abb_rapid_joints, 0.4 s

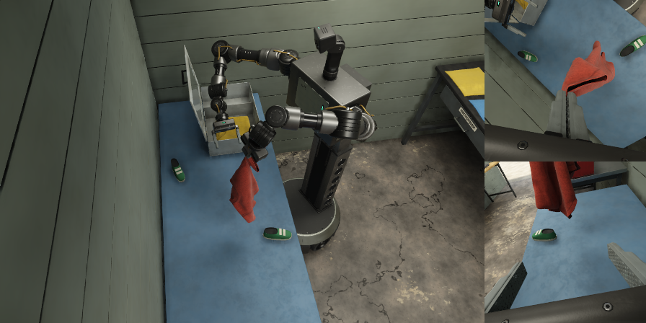R joints 77 60 -103 117 -13 9 67, 495 -164 332, 25 86 -45, 96 -28 0, 109. L joints 137 19 -125 76 -58 58 -20, 582 147 635, 1 -37 -93, -3 93 -37, 2. Torso joints 874. Base. Camera 1086 885 1772, -33 -51 -80, -84 54 0
T_ROB_R: MoveAbsJ [77.4,60.5,-102.7,116.6,-12.8,9.2,66.7], vmax, fine, tool0;
T_ROB_R: g_MoveTo 108.7;
T_ROB_L: MoveAbsJ [137.2,18.9,-124.7,76.0,-58.2,58.2,-20.0], vmax, fine, tool0;
T_ROB_L: g_MoveTo 1.6;
Set_torso [874.4];
Set_base [0.0,0.0,0.0];

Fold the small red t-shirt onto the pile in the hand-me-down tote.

T_ROB_L: MoveAbsJ [137.2,18.5,-125.3,75.6,-57.9,59.0,-21.5], vmax, fine, tool0;
T_ROB_L: g_MoveTo 0.3;
